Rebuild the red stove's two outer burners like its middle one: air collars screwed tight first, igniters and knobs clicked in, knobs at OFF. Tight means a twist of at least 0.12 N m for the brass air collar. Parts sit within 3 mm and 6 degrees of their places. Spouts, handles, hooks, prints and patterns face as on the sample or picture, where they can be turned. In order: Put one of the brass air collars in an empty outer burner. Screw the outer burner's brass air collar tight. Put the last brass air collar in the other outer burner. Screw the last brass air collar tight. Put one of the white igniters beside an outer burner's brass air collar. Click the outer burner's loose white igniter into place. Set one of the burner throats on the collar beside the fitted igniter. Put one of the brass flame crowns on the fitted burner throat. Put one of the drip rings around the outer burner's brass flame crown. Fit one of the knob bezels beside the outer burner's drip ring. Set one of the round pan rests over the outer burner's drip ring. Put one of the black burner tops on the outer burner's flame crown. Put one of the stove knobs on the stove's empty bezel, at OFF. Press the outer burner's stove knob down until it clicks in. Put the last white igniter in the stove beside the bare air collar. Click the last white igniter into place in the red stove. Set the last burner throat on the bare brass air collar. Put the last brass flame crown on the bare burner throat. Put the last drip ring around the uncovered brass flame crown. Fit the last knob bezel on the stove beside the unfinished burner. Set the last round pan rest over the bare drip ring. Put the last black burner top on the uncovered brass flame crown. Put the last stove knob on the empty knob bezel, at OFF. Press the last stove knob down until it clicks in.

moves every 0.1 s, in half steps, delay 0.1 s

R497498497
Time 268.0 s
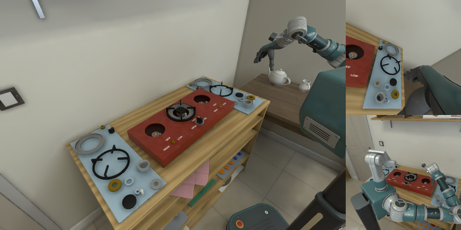C537 R617591482500600500467500594096t515488623i521606624m504606625r487607622l472604602e699579458

B500500502
B500498507
B500496514
R500500497 B500494521
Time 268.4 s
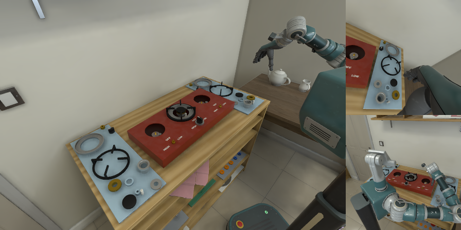C537 R615591481500600500466500594096t515488623i521606624m504606625r487607622l472604602e699579459

B500493528
B500491535
B500489541
B500488547
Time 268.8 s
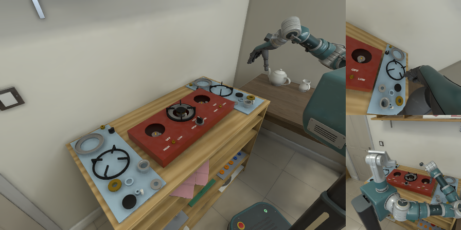C537 R607591480500600500457500591096t515488623i521606624m504606625r487607622l472604602e693579465

B500487552
B500485557
B501483562
B501482567
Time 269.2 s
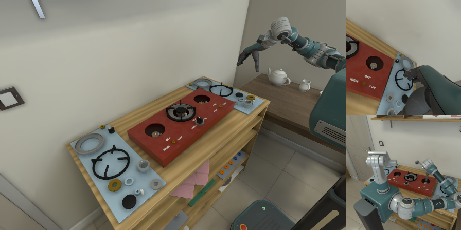C537 R592591476500600500443500582096t515488623i521606624m504606625r487607622l472604602e680579475

B501482571
B501481575
B501480578
B501479580
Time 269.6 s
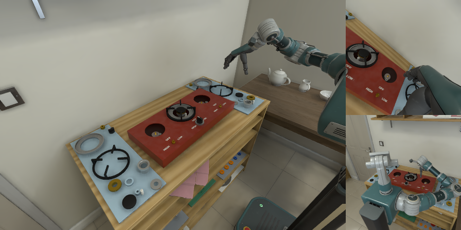C537 R573591468500600500427500568096t515488623i521606624m504606625r487607622l472604602e660579485

B501479581
B501479583
B501479584
B501478584
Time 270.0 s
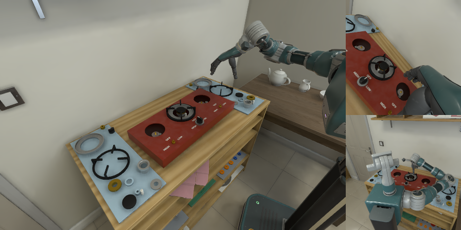C537 R555591453500600500412500547096t515488623i521606624m504606625r487607622l472604602e635579491

B501478583
B501479581
B501480580
B501480578
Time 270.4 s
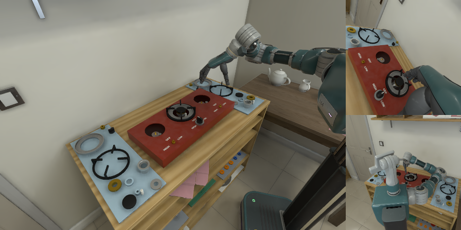C537 R541591434500600500403500524096t515488623i521606624m504606625r487607622l472604602e608579491

B500480576
B500481572
B501483568
B501484563
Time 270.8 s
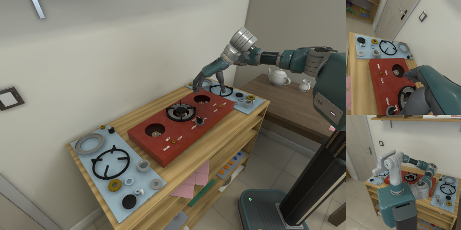C537 R532591414500600500400500501096t515488623i521606624m504606625r487607622l472604602e585579485

B500485559
B500486554
B500487548
B500489542
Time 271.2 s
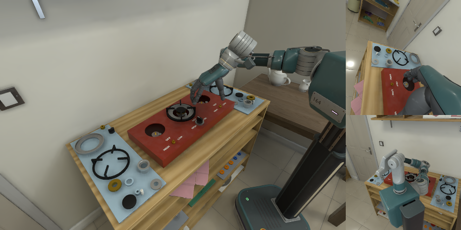C537 R529591398500600500401500484096t515488623i521606624m504606625r487607622l472604602e567579476

B500491536
B500492529
B500494523
B500496516
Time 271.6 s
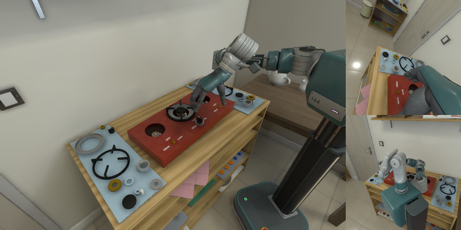C537 R528591388500600500404500474096t515488623i521606624m504606625r487607622l472604602e558579469

B500498509
hold
hold
hold
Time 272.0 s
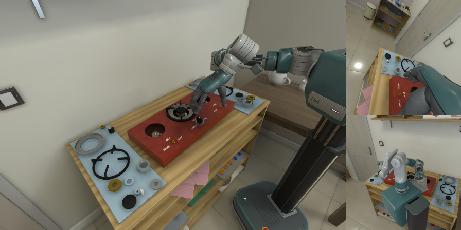C537 R528591386500600500404500471096t515488623i521606624m504606625r487607622l472604602e555579467

E496500
E482498
E459495
E430491
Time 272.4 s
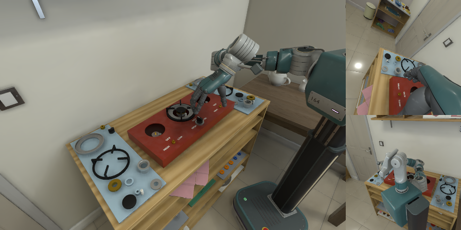C537 R528591386500600500404500471096t515488623i521606624m504606625r487607622l472604602e555579467

E401487
E376484
E356481
E341479
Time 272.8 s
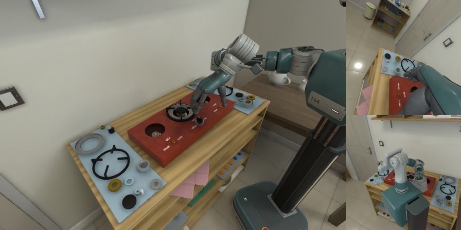C537 R528591386500600500404500471096t515488623i521606624m504606625r487607622l472604602e555579467

E333478
E331478
E337479
E350481
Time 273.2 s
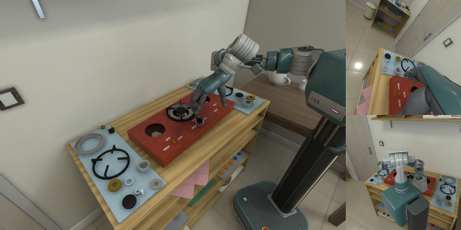C537 R528591386500600500404500471096t515488623i521606624m504606625r487607622l472604602e555579467

E368483
E392486
E420490
E451494
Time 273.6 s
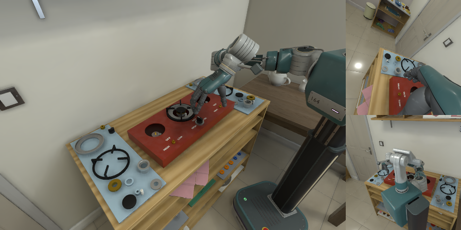C537 R528591386500600500404500471096t515488623i521606624m504606625r487607622l472604602e555579467

hold
hold
hold
hold
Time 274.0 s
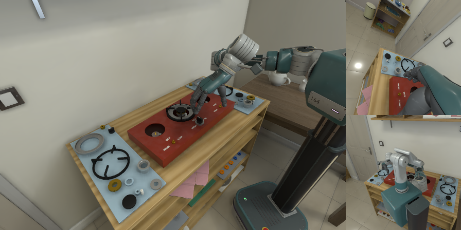C537 R528591386500600500404500471096t515488623i521606624m504606625r487607622l472604602e555579467

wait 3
Ri499500500m500496500
Ri497500500m500476497r500484501l500495502
Ri496500500m501449480r500456492l502471507
Ri495500500m502445456r502438465l506442491
Rm502465456r503452448l507441463
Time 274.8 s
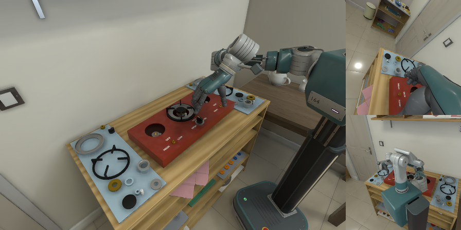C537 R528591386500600500404500471089t515488623i518606624m504579621r487587622l472595606e555579467

Rm501488473r502478457l505467455
Rm501497492l501493466
Rm500499495r500500495l500500489
Rr500500498l501500496
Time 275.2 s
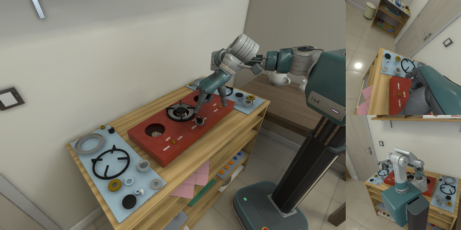C537 R528591386500600500404500471072t515488623i515605624m506544578r490539570l478539565e555579467

Rr500500498l500500498
R504500498498500499500l500500498
R507502495498500496500r500500498l500500499
R510504494492502493500r500501499e505500507
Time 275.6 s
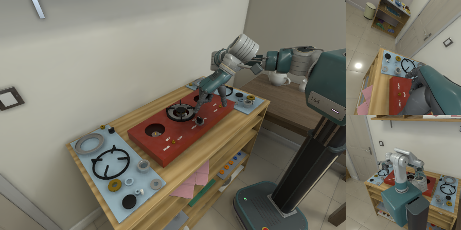C537 R528591386500600499404500471072t515488623i515605624m506544574r490539568l479539560e555579467

R514506492488504489500r500501499e506498513
R518508489486504485500e507500516
R522508485481506482500e509502517
R526508483476508477500e511502520
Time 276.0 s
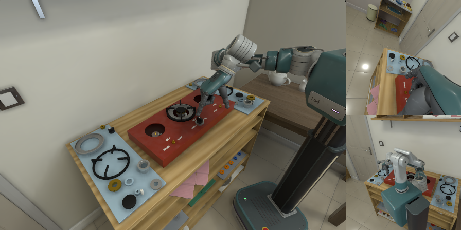C537 R531593384508599491404506473072t515488623i515605624m506544574r490540566l479539560e556579469

R531508483475510472500e513500526
R534506481471514467500e514502527
R538500478469518461500e515502530
R541494477466520455500e518502529
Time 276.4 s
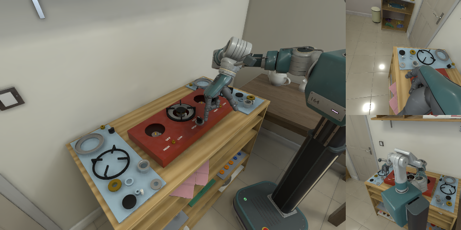C537 R538594379527592471405521479072t515488623i515605624m506544574r490540566l479539560e558580474

R543486478465524449500e520500533
R542478480461528443500e525498537
R539470481460532437500e526498538
R532460484461536431500e527498537
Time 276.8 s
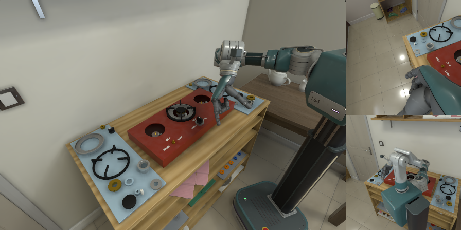C537 R547591374549565442415551485072t515488623i515605624m506544574r490540566l479539560e562579480

R524448486462538422500e530498540
R514440492460542417500e532496540
R498434499462546411500e533498538
R484430507461546403500e537496540
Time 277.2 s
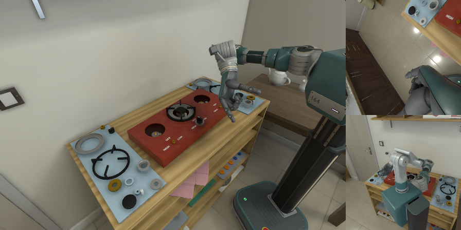C537 R552578370550513414451586485072t515488623i515605624m506544574r490540566l479539560e568578488

R469428514460548398500e540494542
R453432526461548392500e541494540
R438438538460548389500e542492536
R424448551458548385500e543492534
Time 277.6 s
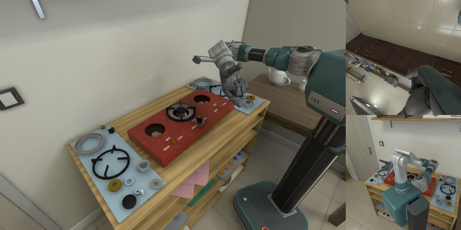C537 R544561373504462407514592463072t515488623i515605624m506544574r490540566l479539560e576577496

R415462562455546382500e546490536
R410478575452546380500
R410496587449546380500
R414514596446546383500
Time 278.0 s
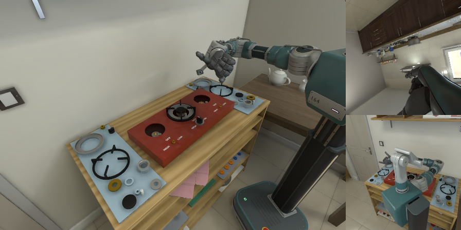C537 R522552388436462433556537426072t515488623i515605624m506544574r490540566l479539560e586574503

R422528603441546382500
R435542608437548385500
R447554611434550390500
R464566613434552395500
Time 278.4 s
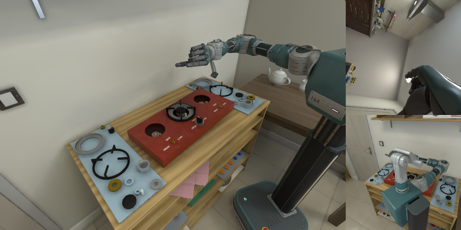C537 R503560413406515468523458412072t515488623i515605624m506544574r490540566l479539560e596571509

R480574622433556401500
R497584644437566406500e568472523
R517590674449574417500e583470520
R541584693469574438500e594472518
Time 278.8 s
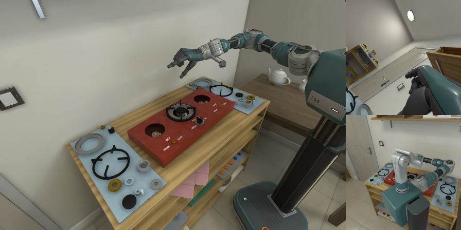C537 R498579442430569483445432451072t515488623i515605624m506544574r490540566l479539560e609565514

R559570694488568456500e601470513
R573558686499560467500e596474505
R585554672499556469500e595480500
R595548655497552473500e585486494
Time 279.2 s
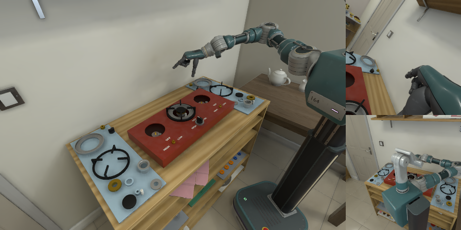C537 R511597484456590499410456499072t515488623i515605624m506544574r490540566l479539560e630559517

R602546638497550473500e584486491
R608542621495548476500e577490487
R609538603494544478500e569494485
R607536587493540480500e563494483
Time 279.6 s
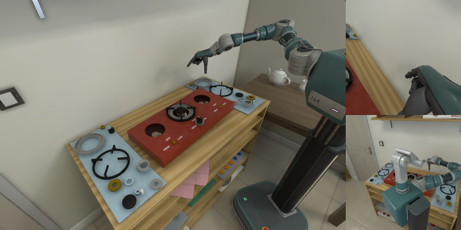C537 R534608516476597508411475537072t515488623i515605624m506544574r490540566l479539560e649557515

R601534573491536483500e557496482
R593530559490532485500e549498482
R585526545492528486500e544500484
R575522534494526487500e533502487
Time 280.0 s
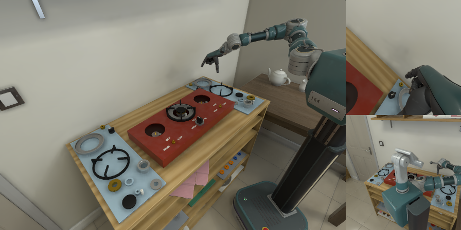C537 R557616533490599505422489562072t515488623i515605624m506544574r490540566l479539560e663556510

R562518525494522490500e528502488
R548516516495516493500
R535512511496510495500
R522506506498508496500
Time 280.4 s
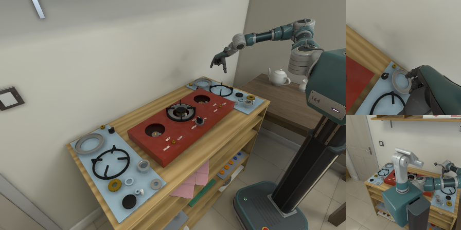C537 R572620539498600501433498574072t515488623i515605624m506544574r490540566l479539560e670556507

R509502501
hold
hold
hold
hold
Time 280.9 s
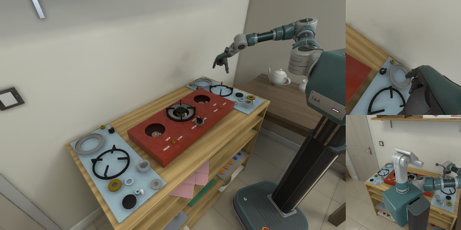C537 R575621540500600500435500576072t515488623i515605624m506544574r490540566l479539560e671555506

hold
R497498494
hold
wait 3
R494492503t500504501i500491502
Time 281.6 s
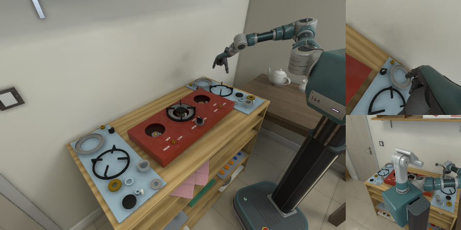C537 R575621540500600500435500576072t515488623i515605624m506544574r490540566l479539560e671555507

R485486510t500509502i500485502
R471484527t500511501i500484501
R453486545t500513500i500488500e451512525
R441490558t500510500i500489500
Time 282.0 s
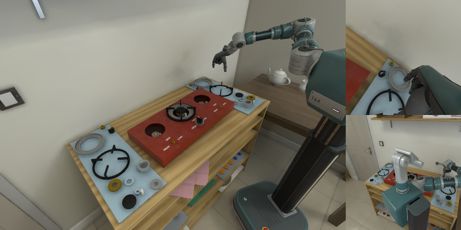C537 R572619543500600500435500576056t515496625i515591626m506544574r490540566l479539560e668555508

R434494566t500511500i500488500
R431498566t500512500i500488500
R431500566t500511500i500495500
R433502567t500510500i500496500
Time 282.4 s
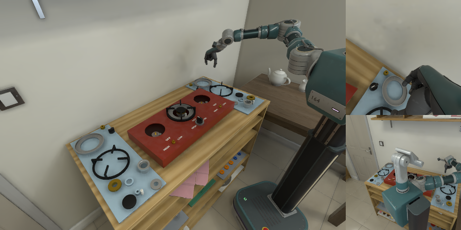C537 R558617558500600499435501576035t515510625i515577626m506544574r490540566l479539560e653557514

R433506567504500500500t500502500i500494499r500500499
R439508562t501516497i502479495m500500498r500500497l500501498
R449510551t500502500i499500500m501500500r500500499l500501500
R467510534t500509498i500495499m500500499l500500499
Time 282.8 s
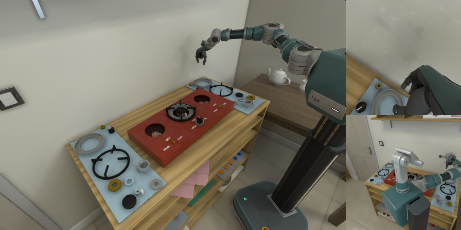C537 R543619573500600500435500576021t515520624i516567624m506543574r490540565l479539559e634562517

R483510518t499495501i499511502m500500501r500500502l501500501
R494504506r500500501
hold
hold
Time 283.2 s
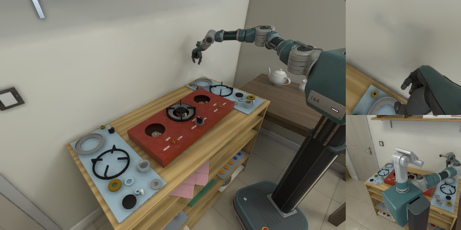C537 R538621578500600501435499576019t515522624i515571625m506543574r490540566l479539560e626564517

hold
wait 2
R504500498
hold
hold
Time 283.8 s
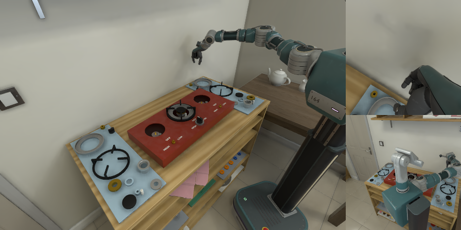C537 R538621579500600501435499576023t515520624i515573625m506543574r490540566l479539560e626564517

R502498497
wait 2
R502502497e493514500
R502512497e494524499
R500528496e491534499
R502540497e491542499
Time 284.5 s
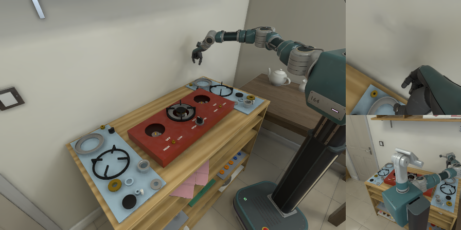C537 R539623579500600501435499576023t515520624i515573625m506543574r490540566l479539560e626566517

R501550498e491546499
R502544497e491540499
R500532496e491534499
R500528496e492532498
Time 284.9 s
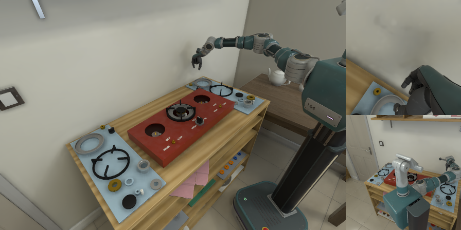C537 R539633579500600501435499576023t515520624i515573625m506543574r490540566l479539560e626574517

R502534497e491540499
R502540497e494546499
R501542498e491548499
R501540498e491546499
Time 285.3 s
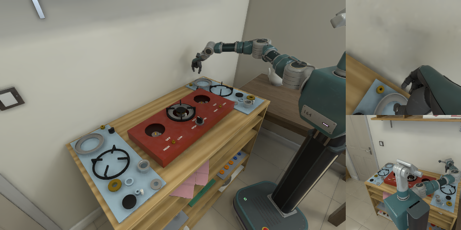C537 R539641578500600501435499576023t515520624i515573625m506543574r490540566l479539560e626582517

R502536497e492542498
R500526496e494542499
R502512497e493530500
hold
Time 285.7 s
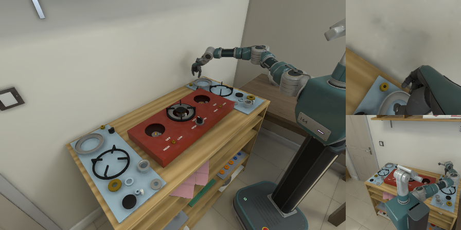C537 R538649579500600501435499576023t515520624i515573625m506543574r490540566l479539560e626591517

hold
hold
hold
R492500498
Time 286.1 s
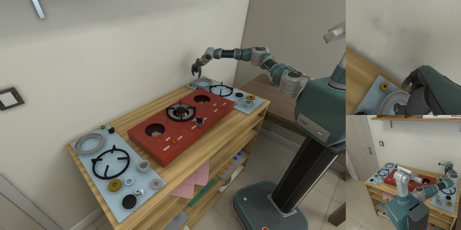C537 R539649579500600501435499576023t515520624i515573625m506543574r490540566l479539560e626593517

R480500498499500502500
R466500499
R456502500499500502500
R462518498
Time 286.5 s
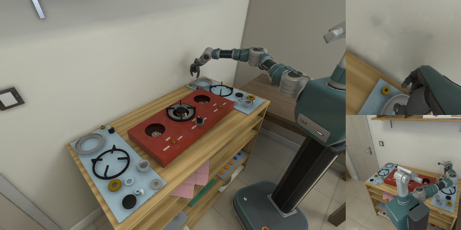C537 R535649579499600500435499576023t515520624i515573625m506543574r490540566l479539560e622594517

R475534499
R491546499
R499550497
R504540498
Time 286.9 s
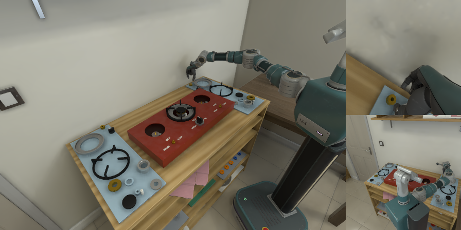C537 R528656579499600500435499576023t515520624i515573625m506543574r490540566l479539560e613595515

R503524495
R503510495
hold
hold
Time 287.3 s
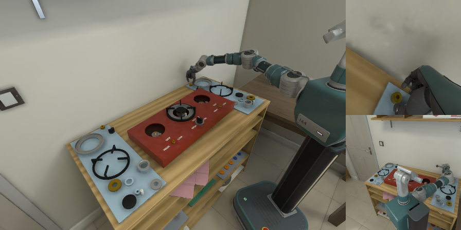C537 R528663579499600500435499576023t515520624i515573625m506543574r490540566l479539560e612596515

hold
hold
R503496495
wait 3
R503500495
R503502495
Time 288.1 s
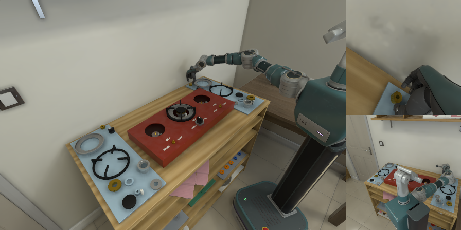C537 R528662579499600500435499576023t515520624i515573625m506543574r490540566l479539560e612596515

R505506496
R504508498
R502508497
R502508497
